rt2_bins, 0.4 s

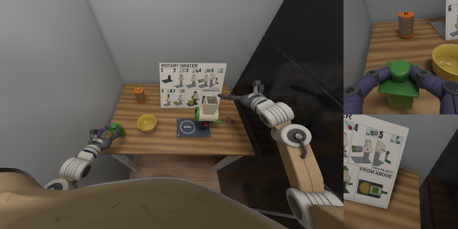R 569 -258 260, 91 15 -38, 24 -95 20, 126, tips 0 -101 126, 0 101 129. L 326 354 135, 92 3 -40, 3 -100 -1, 20, tips 0 18 145, 0 -19 146. Base. Camera 85 11 660, 57 9 -81, 15 -99 0

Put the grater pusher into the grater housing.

0 128 128 128 128 128 128 0 128 128 128 128 128 128 163 63 165 129 113 89 245 128 128 128 128 128 128 128 128 128
